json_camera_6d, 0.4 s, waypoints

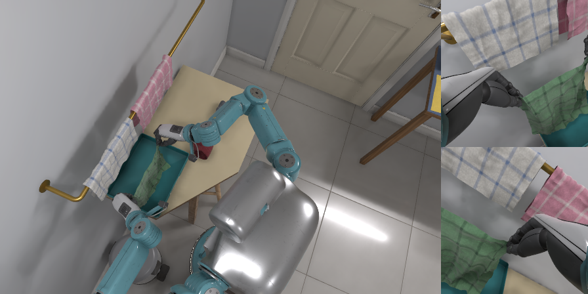R -220 -15 1224, -47 40 79, -81 -55 -20, 0, tips 14 40 125, 22 50 125, 5 52 125. L -307 175 1132, -8 -2 100, 86 51 8, 0, tips 12 -41 126, 22 -49 125, 4 -49 126. Base. Camera 2213, 10 -40 -91
{"right": {"position": [-0.220, -0.015, 1.224], "rotation": [-0.355, 0.732, -0.581, -0.807, -0.554, -0.204], "gripper": 0.000, "thumb": [0.014, 0.040, 0.125], "index": [0.022, 0.050, 0.125], "middle": [0.005, 0.052, 0.125]}, "left": {"position": [-0.307, 0.175, 1.132], "rotation": [0.505, -0.863, 0.021, 0.859, 0.505, 0.082], "gripper": 0.000, "thumb": [0.012, -0.041, 0.126], "index": [0.022, -0.049, 0.125], "middle": [0.004, -0.049, 0.126]}, "base": [0.000, 0.000, 0.000]}

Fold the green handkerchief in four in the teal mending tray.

{"right": {"position": [-0.220, -0.015, 1.224], "rotation": [-0.354, 0.736, -0.577, -0.803, -0.555, -0.216], "gripper": 0.001, "thumb": [0.016, 0.054, 0.121], "index": [0.021, 0.042, 0.123], "middle": [0.005, 0.047, 0.123]}, "left": {"position": [-0.307, 0.175, 1.132], "rotation": [0.509, -0.861, 0.022, 0.858, 0.509, 0.069], "gripper": 0.000, "thumb": [0.017, -0.058, 0.120], "index": [0.020, -0.041, 0.122], "middle": [0.005, -0.043, 0.123]}, "base": [0.000, 0.000, 0.000]}
